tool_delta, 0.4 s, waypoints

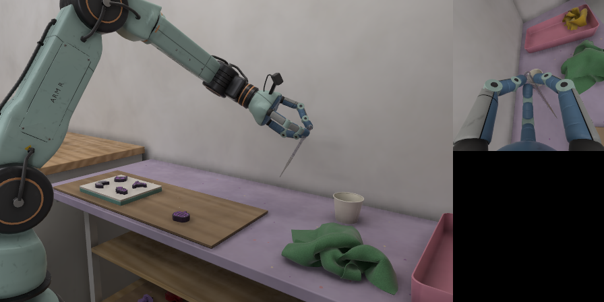R 193 134 846, 83 47 -30, -56 75 -36, 11, tips 0 -13 146, 15 9 147, -9 4 146. Camera 357, 0 22 98, 100 -1 0

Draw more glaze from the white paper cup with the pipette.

R483555408498502499497t500500500i496497498m501501500
